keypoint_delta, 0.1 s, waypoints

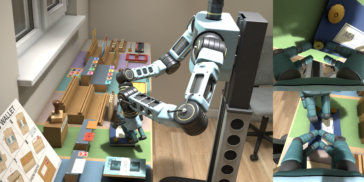R -3 751 1265, 8 71 -70, -99 0 -12, 0, tips 18 -6 130, 19 7 130, -19 8 130, -19 -5 130. L 34 780 1160, 15 99 8, -46 0 89, 28, tips 19 22 109, 19 -22 109, -19 -21 109, -19 21 109. Base. Camera 795, 2 42 90, 100 -6 0

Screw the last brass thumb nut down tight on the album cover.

R501501500498501500498501500t500501499i500497498m500497499r500503499 L500501500491500505503500502t500500500i500500500m500500500r500500500 B500500500
